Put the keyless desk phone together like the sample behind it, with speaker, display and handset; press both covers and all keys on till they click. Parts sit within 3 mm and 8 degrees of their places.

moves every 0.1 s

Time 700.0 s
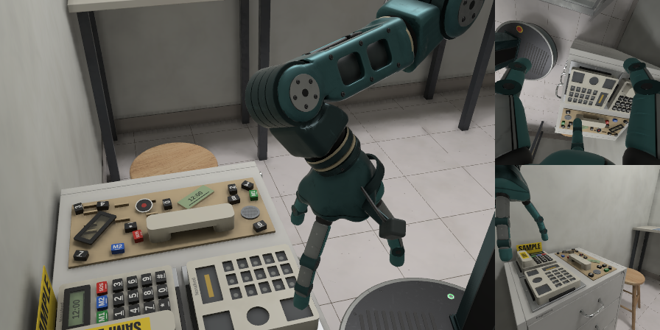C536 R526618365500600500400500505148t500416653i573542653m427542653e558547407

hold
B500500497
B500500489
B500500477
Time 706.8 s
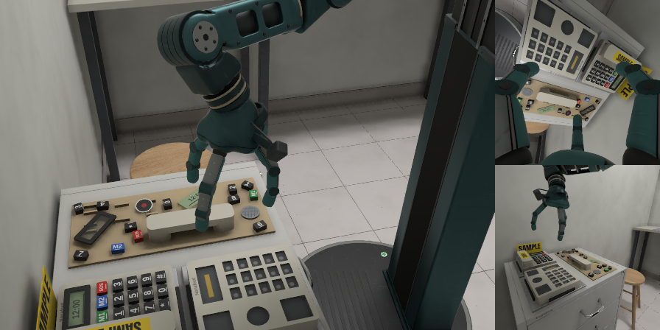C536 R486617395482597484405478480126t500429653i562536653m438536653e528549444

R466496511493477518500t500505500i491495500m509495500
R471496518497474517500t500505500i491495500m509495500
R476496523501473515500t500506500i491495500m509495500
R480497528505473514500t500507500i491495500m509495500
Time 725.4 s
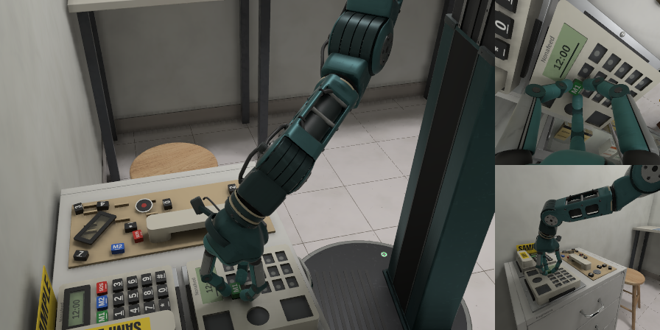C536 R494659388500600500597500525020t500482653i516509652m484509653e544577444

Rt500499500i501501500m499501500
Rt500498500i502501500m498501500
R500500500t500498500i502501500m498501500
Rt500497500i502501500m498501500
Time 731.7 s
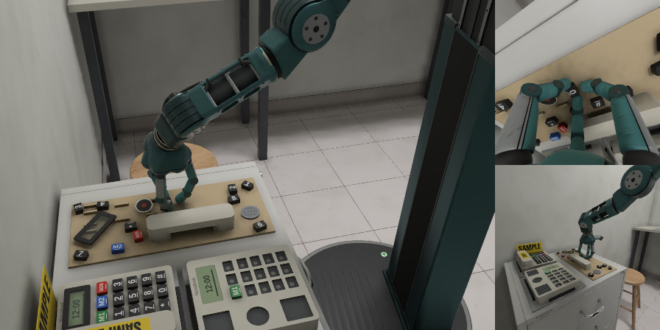C536 R458667454500600500574500433020t500479652i512507650m482510652e523574463

hold
hold
R500492500
R501483499500502500500
R506473495500510500500
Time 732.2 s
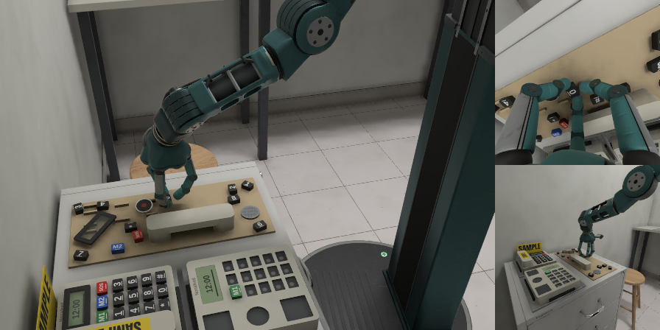C536 R458663453500600500573500432019t500478653i511506649m483510653e526576464

R512467489500519500500
R517474485500527500500
R519486482500531500500
R519495481500533499500
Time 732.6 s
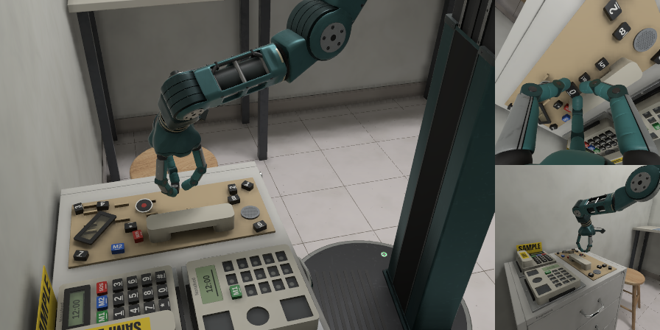C536 R464652447499600500543500410019t500478653i511506649m483510653e529577461

R519499482500534499500
R520500482500534499500
R520500481500533499500
R519499481500533499500
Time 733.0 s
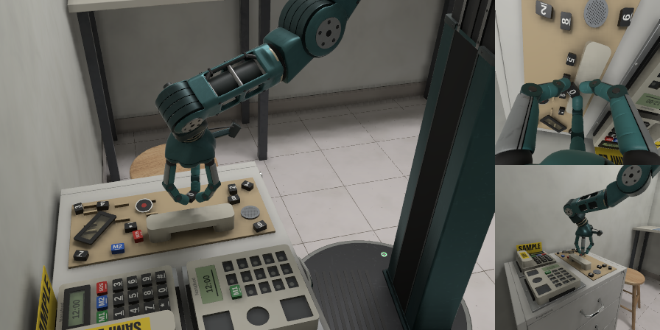C536 R473652439500600500494500400019t500478653i511506649m483510653e525573454

R519500481499533500500
R516501479498533501500
R513501477496533502500
R511501476495533503500
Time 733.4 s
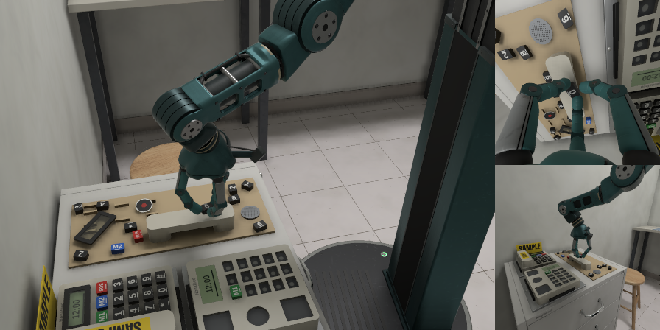C536 R480652429497600498446496416019t500478653i511506649m483510653e523569450

R511501476495533503500
R512501478496533501500
R515500480497533499500
R518499482497533498500
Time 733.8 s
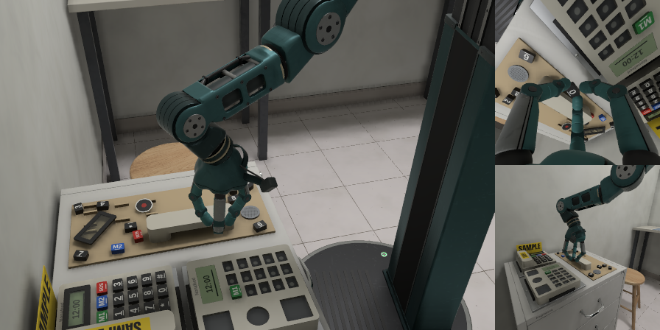C536 R485653419493600495412491453019t500478653i511506649m483510653e524570449

R521499485498533497500
R525500487500533496500
R528499488501533494500
R529499488502533494500
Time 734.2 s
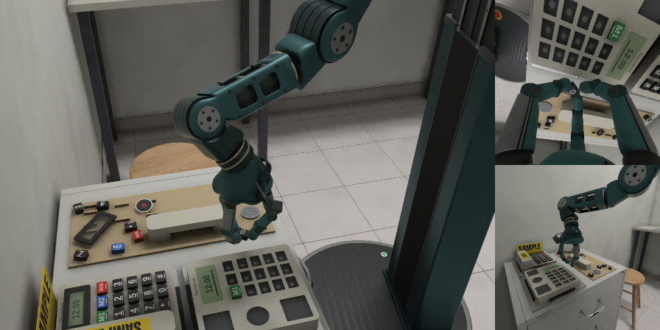C536 R494652413495600497400495495019t500478653i511506649m483510653e531575452

R527499488502533495500
R524499486501533497500
R521500484500533499500
R520502483500532500500
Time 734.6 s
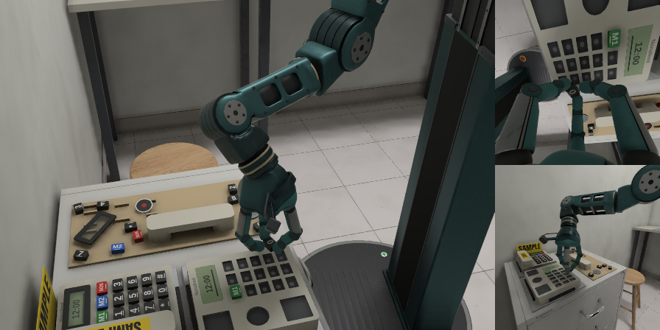C536 R507652405501600500413500550019t500478653i511506649m483510653e540581457

R518505484500529500500
R511510490500519500500
R505514496499508500500
R501511499499503500500
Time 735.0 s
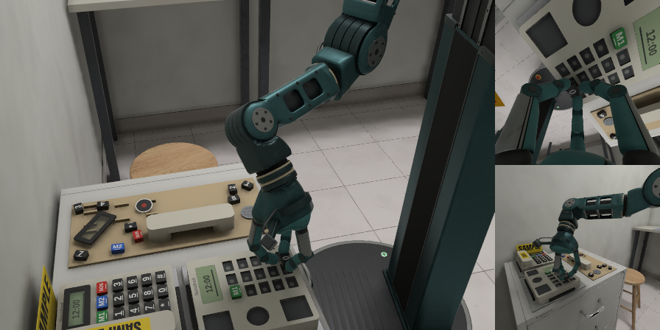C536 R512656400501600500432500573019t500478653i511506649m483510653e545584459

hold
hold
hold
R500502500
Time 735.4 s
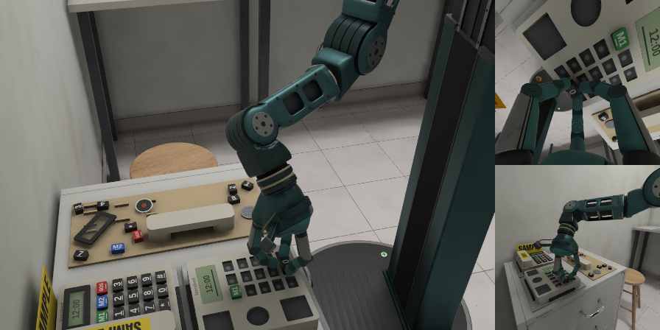C536 R512657400501600500432501574019t500478653i511506649m483510653e545584459

R500504500
R499504500500501500500
Rt500505498m506497497
R500501500t500502499m502499499
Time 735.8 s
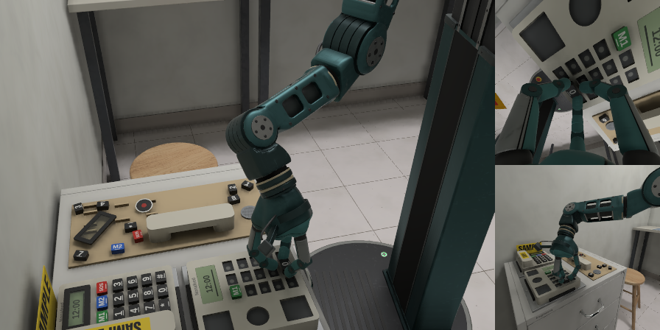C536 R512658400501600500433501574019t500478653i511506649m483510653e545583458

Rt500499500m499500500
Rt500499500i501501500
Rt500498500i502501500m499501500
Rt500498500i503502500m498501500
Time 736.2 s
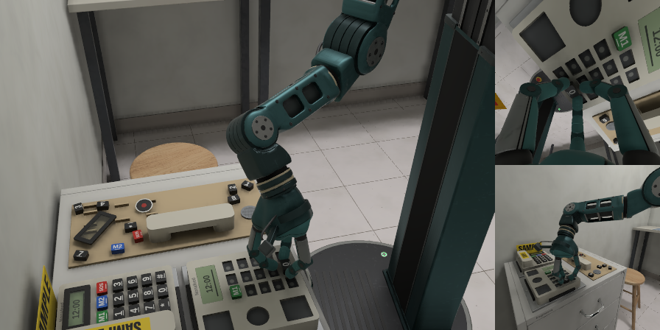C536 R512659400501600500433501574022t500477653i511506649m481511653e545583458

Rt500496500i504502501m497502500
Rt500498500i505503501
Ri506503502
Rt500501500i506503502
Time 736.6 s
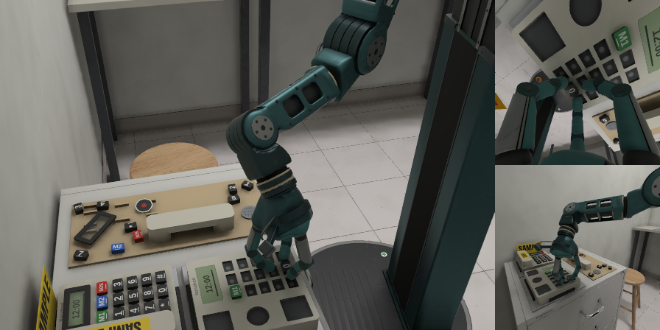C536 R512659400501600500433501574031t500473653i517510650m478513653e545583458

Ri505503502
hold
hold
R500495500
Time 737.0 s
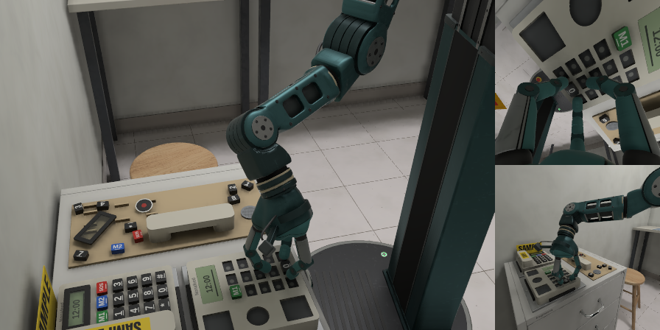C536 R512659400501600500433501574034t500474653i521512652m478513653e545583458

R500492500t500504499i498499500m504498499
R503494501t500506499i496498500m505497499
R506498501m505497500
R507500501t500504500i496498500m504498500
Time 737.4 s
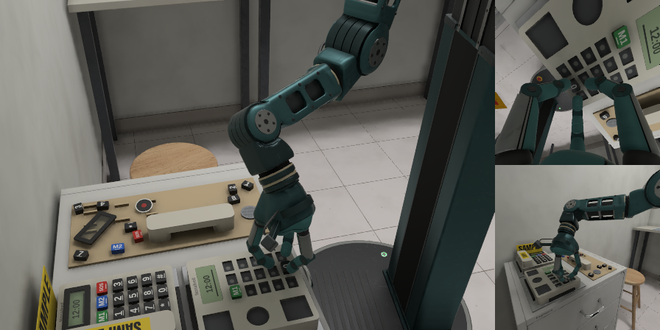C536 R513656401501600500433501574025t500480652i519511652m482510652e546584460

R507500502500500501500t500504500i496498500m504498500
Rt500504501i496498501m505497500
R501500500t500504500i496498500
R500502500t500505500i495497500m505497500
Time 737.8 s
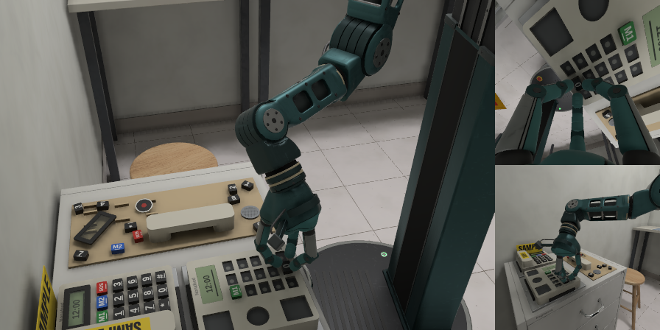C536 R515656401500600500433500574016t500484653i515509653m486508653e548585461

R500505500t500505500i495497500m505497500
R500505500t500505500i495497500m505497500
R500504499t500503500i495497500m505497500
R500505500t500500499i495497500m505497500
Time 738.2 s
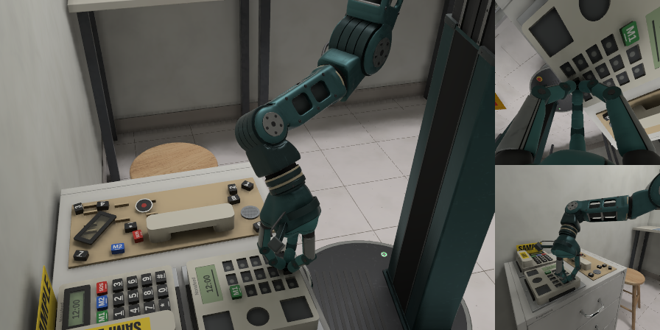C536 R515657401500600500433500574005t500488653i510506653m492505653e548585460

R500506500t500504498i496498497m503498498
R500507500t500507496i492495494m506497495
Rm505497496
hold
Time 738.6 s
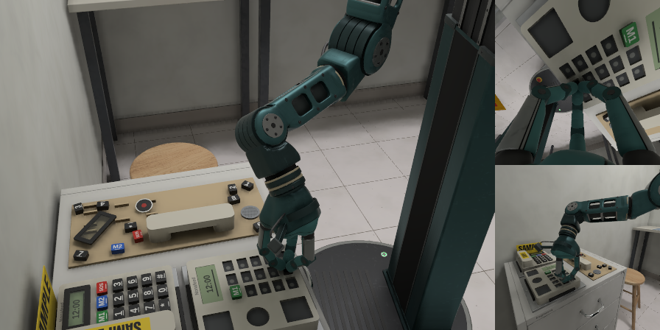C536 R515658401499600499433500574000t500491651i509505652m495503651e548585460

Rt500504499
hold
hold
hold
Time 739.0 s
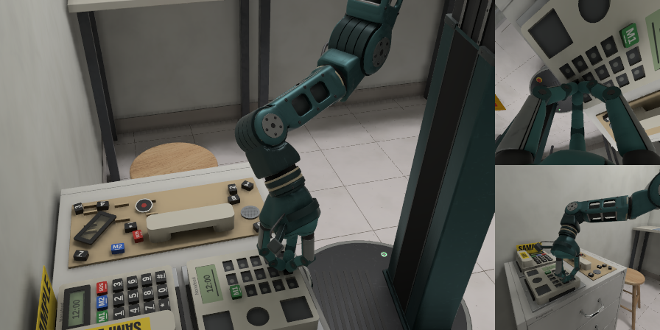C536 R515658400499600499433500574000t500492651i508505652m495503651e548585460

R501496502t500503499
R500487505t500499500i497499498m500500499
R493483518t500492501i505503500m493504501
R486484534t500488501i511506501m488507502
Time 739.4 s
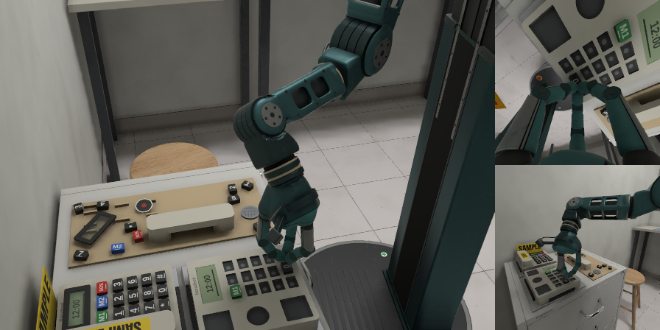C536 R514654404500600500433500574003t500489652i508505651m493504651e549586463

R481490546500499500500t500489501m489507502
R478497553
R477501555i503502500
R477501554
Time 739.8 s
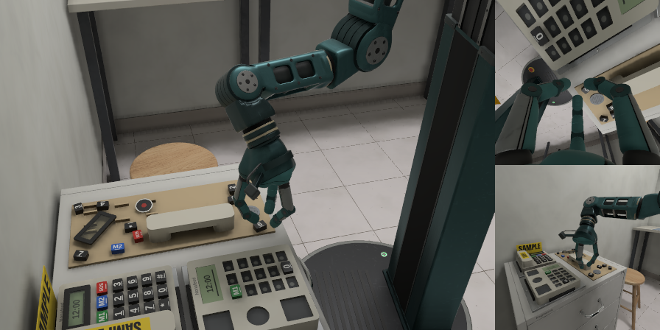C536 R505651426500600499432501574026t500478653i518510653m482511653e551588472

R477500554501499500500
R476500554501499501500
R471500552501501503500
R468502548500503505500
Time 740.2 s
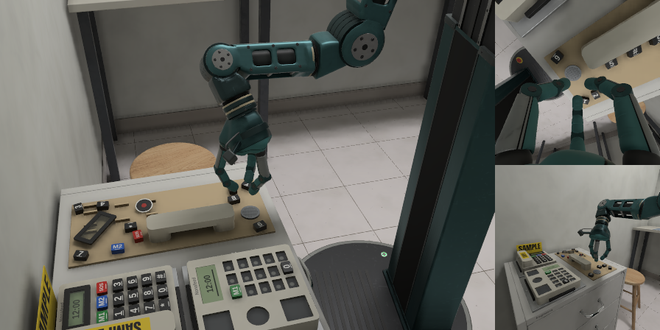C536 R495651450498600499432500573027t500478653i519511652m481511653e548588478

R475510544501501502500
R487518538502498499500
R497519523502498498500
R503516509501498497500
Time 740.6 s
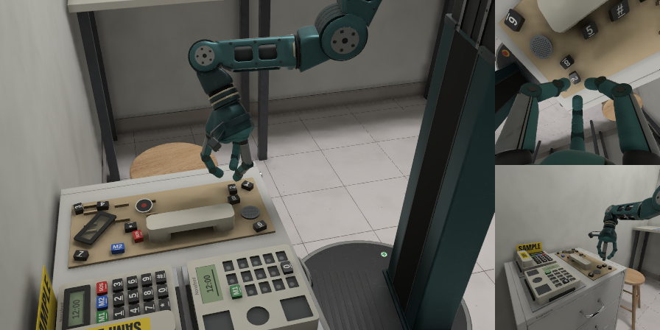C536 R489657466498600499432499573027t500478653i519511652m481511653e542586481

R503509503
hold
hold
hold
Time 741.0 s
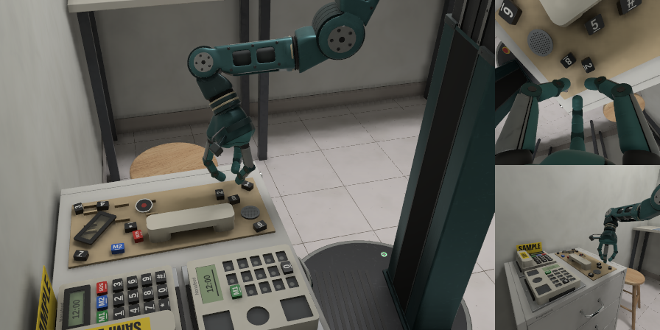C536 R489660467500600500431500572027t500478653i519511652m481511653e541586481

hold
hold
R497496497
R492492493500501500500
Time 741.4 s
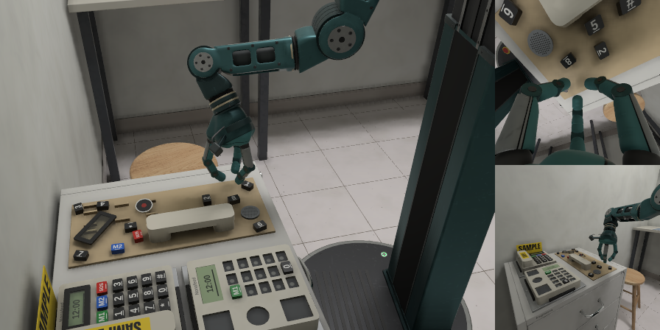C536 R489659466500600500431500572027t500478653i519511652m481511653e541586481

R482494487500502500500
R476499484500502500500
R482504487
R491507493500501500500
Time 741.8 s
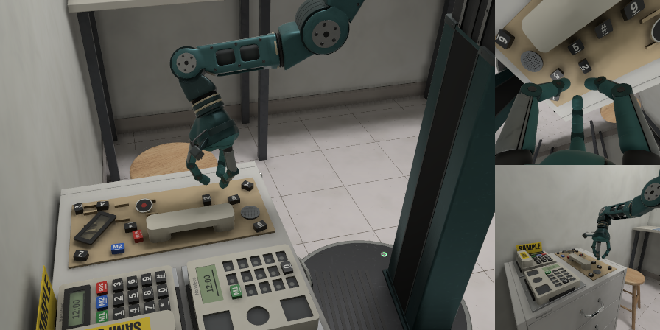C536 R481658461500600500433500574027t500478653i519511652m481511653e532582479

hold
R500501500
hold
hold
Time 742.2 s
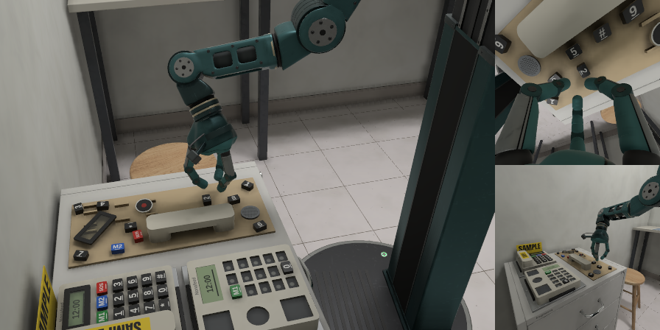C536 R480659460500600500433500574027t500478653i519511652m481511653e531581479

R496506495500499500500
R492512491500498500500
R492513491500498500500
R494511493500498500500
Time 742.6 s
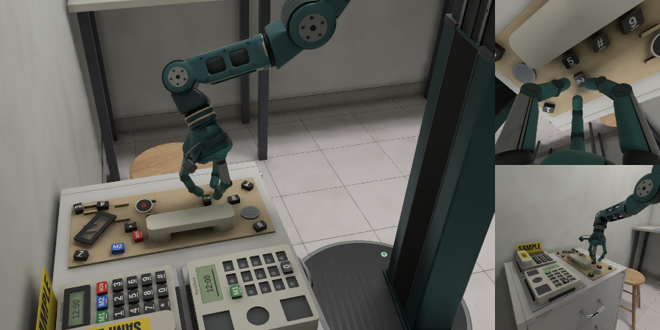C536 R478664457500600500432500573027t500478653i519511652m481511653e525578477

R497509496
R499507499
hold
hold
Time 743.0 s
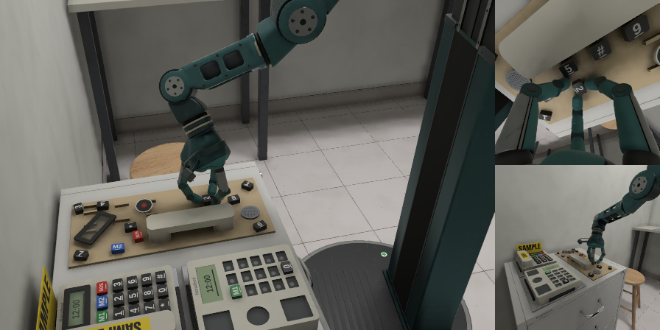C536 R477666456500600500431500572027t500478653i519511652m481511653e521576476

R500500500
Rt500503500i498499500m503498500
Rt500505500i496498500m505497500
Rt500505500i496498500m505497500
Rt500505500i496497500m506497499
